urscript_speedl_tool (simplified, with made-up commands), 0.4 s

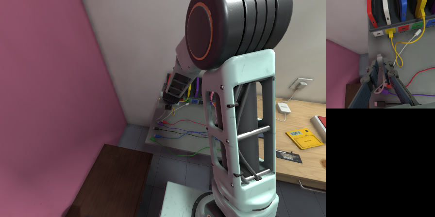R 18 583 535, -7 83 56, 99 11 -5, 15. Base. Camera 696, 0 76 65, 100 0 0

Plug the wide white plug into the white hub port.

speedl(in_tool([-0.051, 0.016, -0.117, 0.35, -0.09, -0.14]), a=5)
rq_move(242)
set_base([0.000, 0.000, 0.000])
